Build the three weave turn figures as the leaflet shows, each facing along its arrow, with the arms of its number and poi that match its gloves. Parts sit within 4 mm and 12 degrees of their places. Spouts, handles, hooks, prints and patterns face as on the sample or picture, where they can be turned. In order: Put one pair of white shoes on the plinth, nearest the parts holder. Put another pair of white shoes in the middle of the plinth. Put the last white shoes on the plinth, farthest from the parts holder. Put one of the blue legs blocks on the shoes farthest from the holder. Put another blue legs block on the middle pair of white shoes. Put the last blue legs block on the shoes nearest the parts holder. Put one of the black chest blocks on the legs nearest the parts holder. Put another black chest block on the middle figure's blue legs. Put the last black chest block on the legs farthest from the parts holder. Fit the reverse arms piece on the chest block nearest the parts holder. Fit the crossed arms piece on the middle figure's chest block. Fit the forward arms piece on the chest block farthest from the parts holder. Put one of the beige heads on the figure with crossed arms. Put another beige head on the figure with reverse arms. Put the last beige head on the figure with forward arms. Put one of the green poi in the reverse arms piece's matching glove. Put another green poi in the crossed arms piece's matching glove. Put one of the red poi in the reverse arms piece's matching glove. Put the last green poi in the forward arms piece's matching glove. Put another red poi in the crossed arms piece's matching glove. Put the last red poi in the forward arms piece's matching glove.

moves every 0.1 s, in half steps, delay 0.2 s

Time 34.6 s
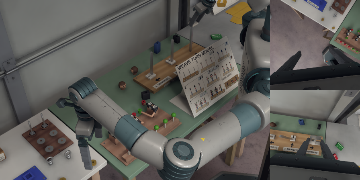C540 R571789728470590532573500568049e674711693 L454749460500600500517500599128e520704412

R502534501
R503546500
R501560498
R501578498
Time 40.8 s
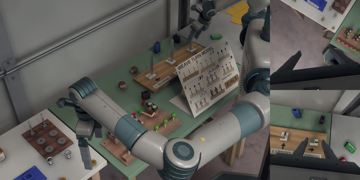C540 R570812729472592529573501568061e664712699 L454749460500600500517500599128e520705412

R511396412484494485500
R515434384479494481500
R519486364476492476500
R520532353476492473500e454506522
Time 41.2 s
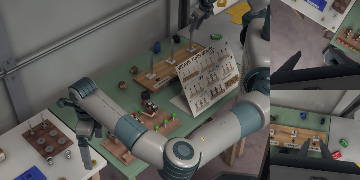C540 R571796721477594523572501570042e669710696 L454749460500600500517500599128e520704412

R523572349476490473500e436516529
R522594354476490473500
R519600374477492477500
R518600397482494481500
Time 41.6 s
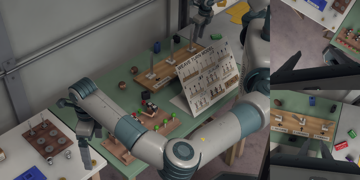C540 R574800698489599511569500573042e664710699 L454750460500600500517500599128e520704412

R513586429487496487500
R509570456
R505546478
R503528490
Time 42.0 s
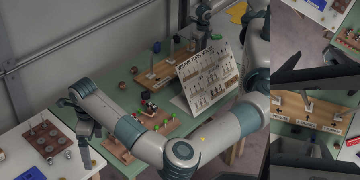C540 R576817682500600501566500575042e651713704 L453750460500600500517500599128e520704412

hold
hold
hold
hold
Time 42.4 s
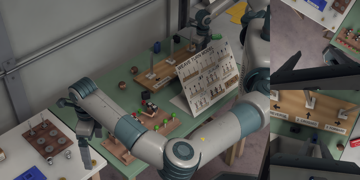C540 R576820681500600500566500575042e649714704 L454749460500600500517500599128e520704412

R502514497500506500500
R504530495498514499500
R504544495498514499500
R501548498500510500500
R501540498
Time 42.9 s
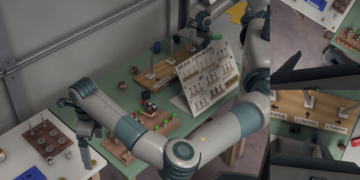C540 R577824681500600500570500572042e647715705 L454749460500600500517500599128e520704412

R501530498
R501516498
hold
hold
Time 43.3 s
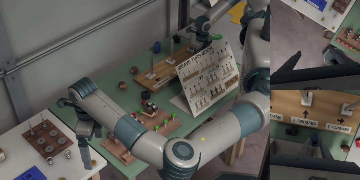C540 R577830681500600500571500570042e644716706 L454749460500600500517500599128e520704412

R501500498500500500473
hold
hold
hold
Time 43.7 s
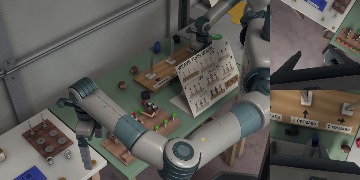C540 R577830681500600500571500570024e643717706 L454749460500600500517500599128e520704412

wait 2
R501494498
R500488500
R493466509
R483440522
R464406543500502500500
R446378564e517498498
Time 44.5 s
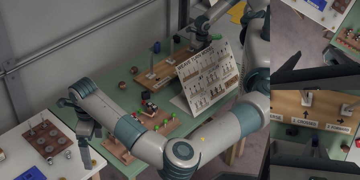C540 R575826682500600500571500570024e645716706 L454749460500600500517500599128e520704412

R439358587500502500500
R436344605
R455340618500502500500
R474342625
